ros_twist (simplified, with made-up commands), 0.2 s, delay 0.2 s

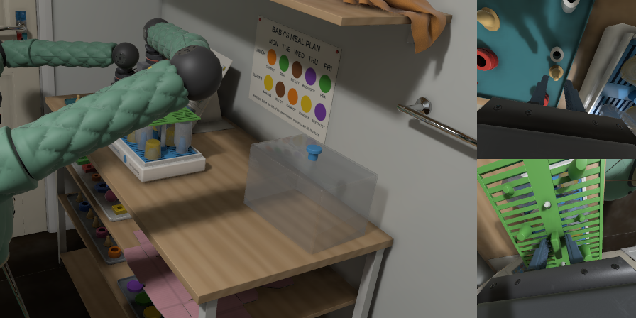R 588 324 197, 0 0 -100, -97 -25 0, 34. L 528 543 67, 0 0 -100, 22 -98 0, 32. Camera 257 -1306 798, 33 85 -42, 94 -31 10

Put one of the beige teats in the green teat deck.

right_twist: {linear: {x: 0.004, y: -0.006, z: 0.110}, angular: {x: 0.03, y: -0.02, z: 0.00}}
right_gripper: {position: 0.064}
left_twist: {linear: {x: 0.000, y: 0.000, z: 0.000}, angular: {x: 0.00, y: 0.00, z: 0.00}}
left_gripper: {position: 0.032}
